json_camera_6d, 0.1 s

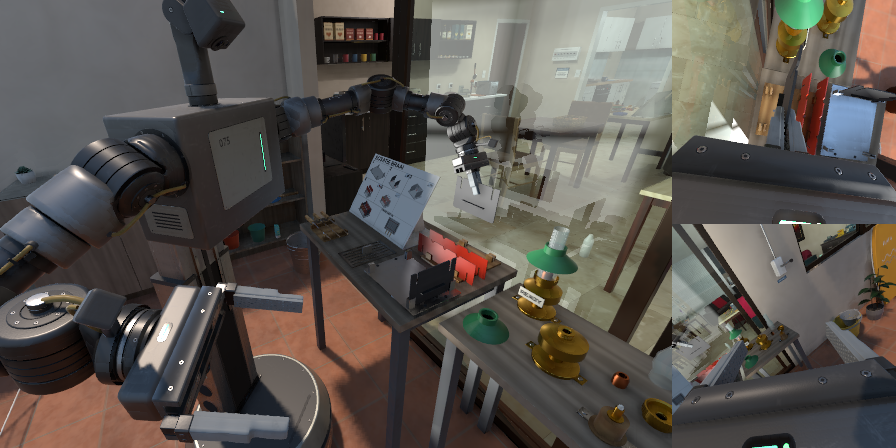R -50 127 297, 99 11 7, -1 63 -78, 110. L 466 -109 1014, 25 97 1, -89 23 -39, 3. Base. Camera 634, -4 -89 -45
{"right": {"position": [-0.050, 0.127, 0.297], "rotation": [0.136, -0.769, -0.625, -0.014, 0.629, -0.777], "gripper": 0.110}, "left": {"position": [0.466, -0.109, 1.014], "rotation": [0.377, -0.090, -0.922, -0.892, 0.233, -0.388], "gripper": 0.003}, "base": [0.000, 0.000, 0.000]}

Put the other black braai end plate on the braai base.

{"right": {"position": [-0.055, 0.125, 0.297], "rotation": [0.130, -0.770, -0.624, -0.013, 0.628, -0.778], "gripper": 0.110}, "left": {"position": [0.462, -0.114, 1.012], "rotation": [0.375, -0.093, -0.922, -0.891, 0.237, -0.386], "gripper": 0.000}, "base": [-0.048, 0.000, -0.019]}
